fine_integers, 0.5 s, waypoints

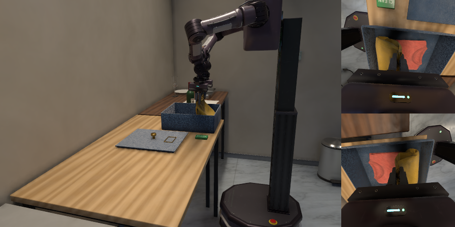R 394 -77 956, 5 0 -100, -100 0 -5, 7. L 397 75 956, 5 0 -100, 100 1 5, 7. Base. Camera 58 1607 1333, 31 -91 -27, -95 -31 -4
39447,-7660,95569,-21931,21915,-543,728,39741,7479,95577,21880,22012,563,713,0,0,0

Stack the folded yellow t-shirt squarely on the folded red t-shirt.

47445,-7701,89975,-22700,22687,1187,475,47541,7531,90009,22607,22765,-1193,466,0,-15,-1
